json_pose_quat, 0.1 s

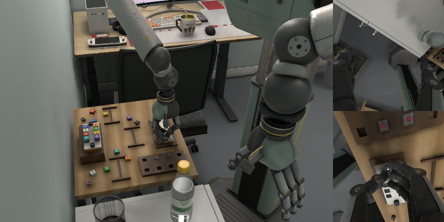R 350 -149 856, 0 -1 -100, 81 -58 0, 0, tips 0 -9 144, 23 7 147, 0 9 146, -23 4 145. L 484 309 1095, 0 0 -100, 0 -100 0, 126, tips 0 76 145, 23 -74 147, 0 -74 147, -23 -74 147. Camera 935 525 1629, -53 -60 -60, -76 65 1
{"right": {"position": [0.350, -0.149, 0.856], "rotation": [0.003, 0.890, 0.456, -0.003], "gripper": 0.000, "thumb": [0.000, -0.009, 0.144], "index": [0.023, 0.007, 0.147], "middle": [0.000, 0.009, 0.146], "ring": [-0.023, 0.004, 0.145]}, "left": {"position": [0.484, 0.309, 1.095], "rotation": [0.000, 1.000, 0.000, -0.001], "gripper": 0.126, "thumb": [0.000, 0.076, 0.145], "index": [0.023, -0.074, 0.147], "middle": [0.000, -0.074, 0.147], "ring": [-0.023, -0.074, 0.147]}}

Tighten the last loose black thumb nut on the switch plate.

{"right": {"position": [0.348, -0.147, 0.856], "rotation": [0.002, 0.968, 0.252, -0.002], "thumb": [0.000, -0.002, 0.141], "index": [0.023, 0.003, 0.145], "middle": [0.000, 0.005, 0.144]}}
